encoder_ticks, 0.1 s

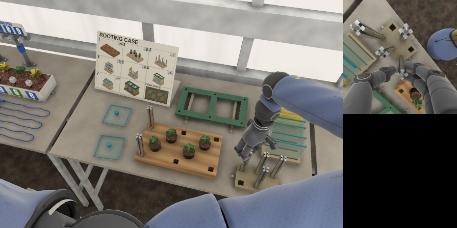R joints 100 63 -124 110 -65 -4 -2, 640 -474 160, 0 0 -100, -73 69 0, 19, tips 0 -21 177, 15 20 178, -15 20 178. Torso joints 914. Base. Camera 31 -343 1111, 59 17 -79, 27 -96 -1
3181,2770,639,3298,1309,1998,2021,19,0,-21,177,15,20,178,-15,20,178,914,0,0,2048

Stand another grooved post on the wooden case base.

3181,2771,639,3298,1310,1997,2020,9,0,-15,177,15,15,178,-15,15,178,914,0,0,2048
